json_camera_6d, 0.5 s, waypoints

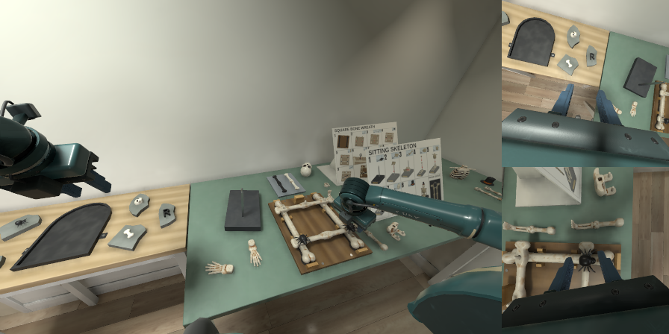R 360 199 591, 39 64 67, 48 48 -73, 46. L -330 45 343, -13 47 88, 97 -14 21, 43. Base. Camera 570, 0 -84 -55
{"right": {"position": [0.360, 0.199, 0.591], "rotation": [0.787, -0.605, 0.121, 0.481, 0.479, -0.734], "gripper": 0.046}, "left": {"position": [-0.330, 0.045, 0.343], "rotation": [-0.222, -0.874, 0.432, 0.967, -0.140, 0.215], "gripper": 0.043}, "base": [0.000, 0.000, 0.000]}

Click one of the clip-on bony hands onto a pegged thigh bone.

{"right": {"position": [0.289, 0.176, 0.569], "rotation": [0.643, -0.716, 0.272, 0.695, 0.396, -0.600], "gripper": 0.046}, "left": {"position": [-0.330, 0.045, 0.343], "rotation": [-0.222, -0.874, 0.432, 0.967, -0.140, 0.214], "gripper": 0.043}, "base": [0.000, 0.000, 0.000]}
